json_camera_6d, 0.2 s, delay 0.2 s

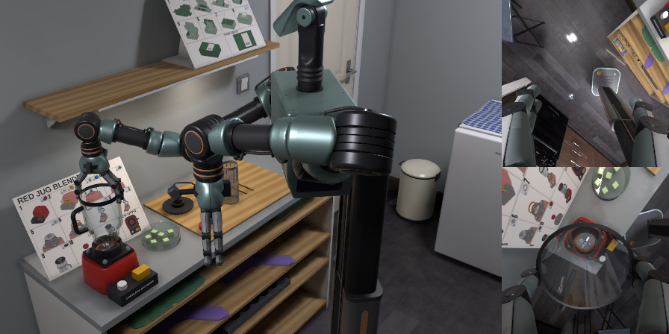R -470 90 1666, 1 89 46, 99 5 -12, 115, tips 0 -67 146, 12 65 147, -12 65 147. L -80 149 1131, 2 89 46, -9 -46 88, 126, tips 0 75 145, 12 -74 147, -12 -74 147. Base. Camera 1158, -2 -89 -46
{"right": {"position": [-0.470, 0.090, 1.666], "rotation": [0.130, -0.460, 0.878, 0.991, 0.049, -0.122], "gripper": 0.115, "thumb": [0.000, -0.067, 0.146], "index": [0.012, 0.065, 0.147], "middle": [-0.012, 0.065, 0.147]}, "left": {"position": [-0.080, 0.149, 1.131], "rotation": [-0.996, 0.057, -0.068, -0.087, -0.458, 0.885], "gripper": 0.126, "thumb": [0.000, 0.075, 0.145], "index": [0.012, -0.074, 0.147], "middle": [-0.012, -0.074, 0.147]}, "base": [0.000, 0.000, 0.000]}

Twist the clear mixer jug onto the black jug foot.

{"right": {"position": [-0.471, 0.101, 1.668], "rotation": [0.122, -0.462, 0.878, 0.992, 0.036, -0.119], "gripper": 0.100, "thumb": [0.000, -0.032, 0.149], "index": [0.012, 0.035, 0.149], "middle": [-0.012, 0.034, 0.149]}, "left": {"position": [-0.080, 0.149, 1.131], "rotation": [-0.996, 0.057, -0.068, -0.087, -0.457, 0.885], "gripper": 0.126, "thumb": [0.000, 0.075, 0.145], "index": [0.012, -0.074, 0.147], "middle": [-0.012, -0.074, 0.147]}, "base": [0.000, 0.000, 0.000]}
